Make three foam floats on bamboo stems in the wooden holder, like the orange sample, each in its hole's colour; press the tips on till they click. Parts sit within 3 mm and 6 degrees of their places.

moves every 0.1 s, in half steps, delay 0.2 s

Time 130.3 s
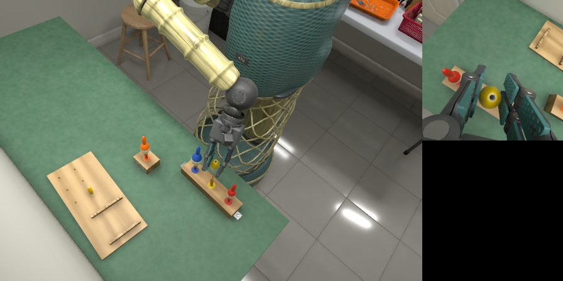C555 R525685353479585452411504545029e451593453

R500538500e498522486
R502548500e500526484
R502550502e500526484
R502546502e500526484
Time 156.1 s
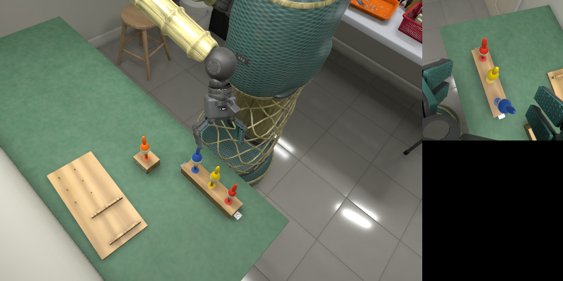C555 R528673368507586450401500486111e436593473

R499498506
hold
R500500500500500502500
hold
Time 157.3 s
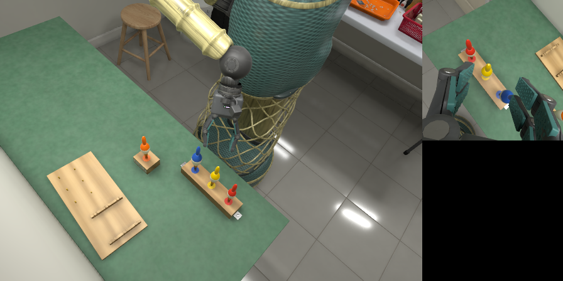C555 R527672366490587451402500520056e445586466

R501504478500538500500
R499506480500538502500e541490464
R499504480500536502500
R501506480500536500500
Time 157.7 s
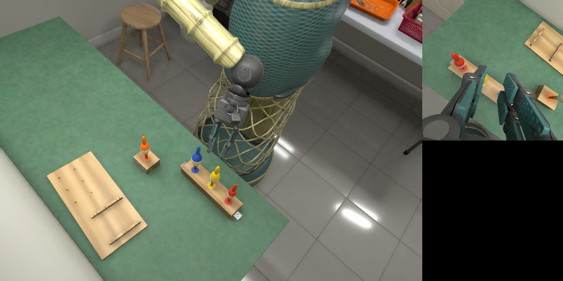C555 R527673361477587456412500547028e455583458

R501506480500538500500e541496464
R501508480500538500500e541500464
R499512482500538500500e541500466
R500514484500536502500e539502466
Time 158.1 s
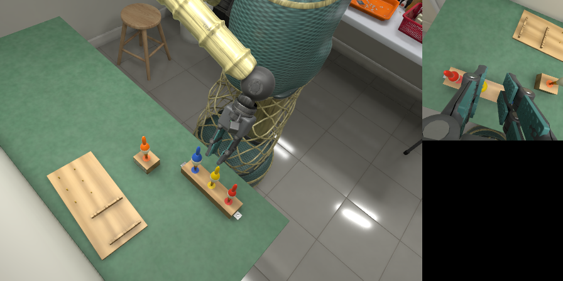C555 R527674357466587464428500569028e463582451

R500516488500534502500e536506466
R501524492500526500500e526510472
R499534496500516500500e515514478
R500542500500508500500e507518481
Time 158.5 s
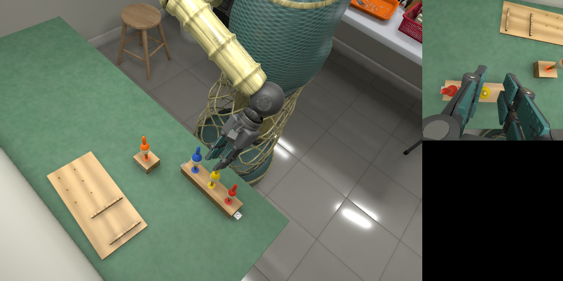C555 R527678354457587474448500586028e471583444

R500544500e502522484
R500538500
R500528500
R502514502
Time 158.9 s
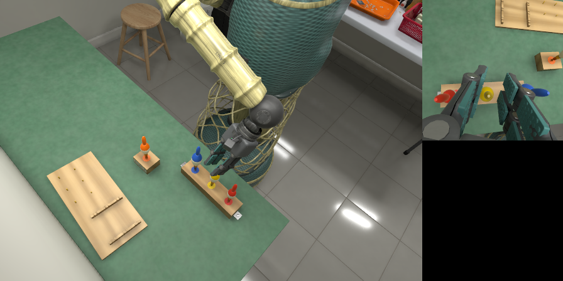C555 R527687353456587477453500588028e472587440

R502508502
hold
hold
R500500500500500500472
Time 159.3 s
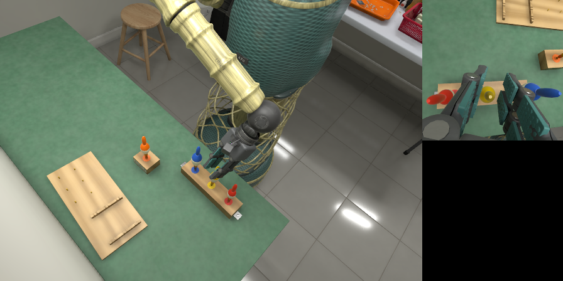C555 R527690354456587477453500588028e472588440

hold
hold
hold
hold
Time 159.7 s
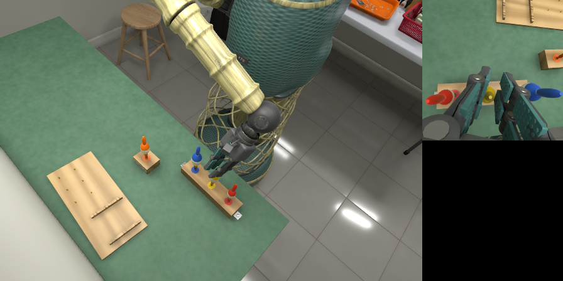C555 R527690354456587477453500588013e472588440

hold
R495498507493500495500
R490496514489500492500
R490498514491500493500e471502520
R495502505
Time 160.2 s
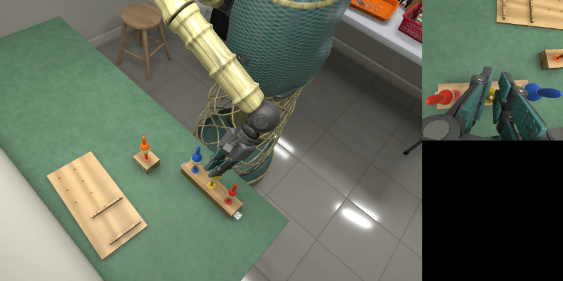C555 R526690354458587474453504588013e469587442

hold
R502502498500500500510
R500500502500500500508
hold
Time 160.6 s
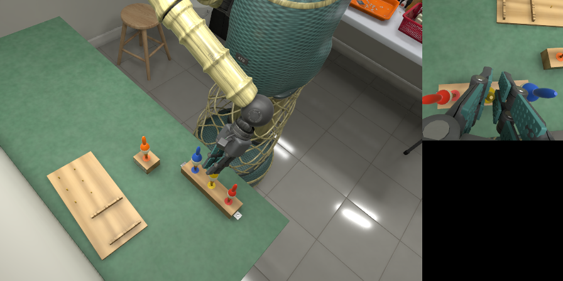C555 R525690355460587472453507588013e467588443

hold
R502500498
R505498493507500503500
R506498487513500506500
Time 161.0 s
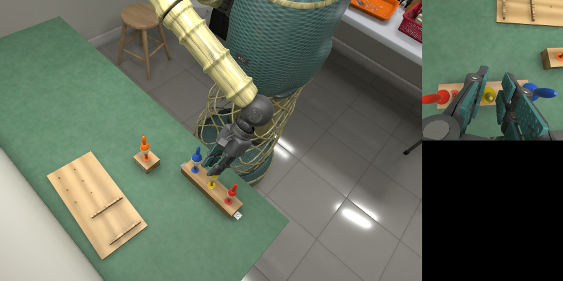C555 R525690356460587472453507588021e467588443

R508500487
R507502491
R502500498500500502500
R500498500
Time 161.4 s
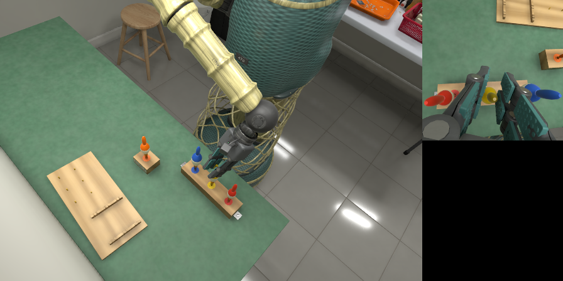C555 R527690353457587477453500588021e471588440

R500494500
R499486504
R497476505e492492511
R499468504500500500507e492490511
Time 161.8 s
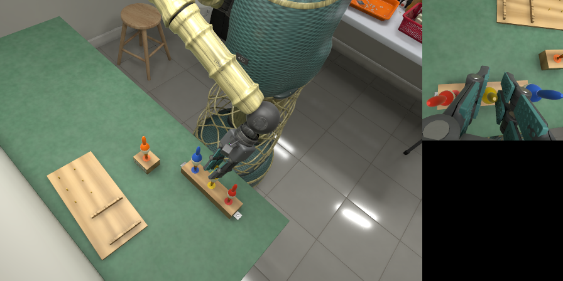C555 R527689353457587477453500588021e472587440

R500466502
R504466501500500500540
R518458510500500500540
R535446519500500500540e514472512
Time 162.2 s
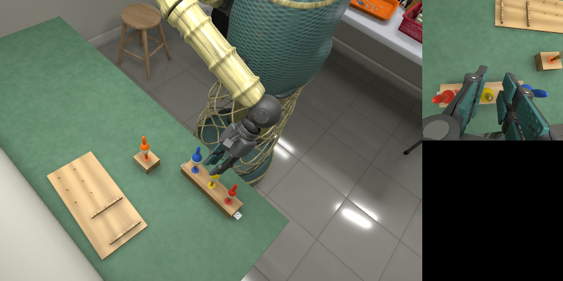C555 R526682354457587477453500588031e471584443

R555438528500500500540e522468511
R563442533500500500533e529466508
R553456529e529472506
R537472519e521482503
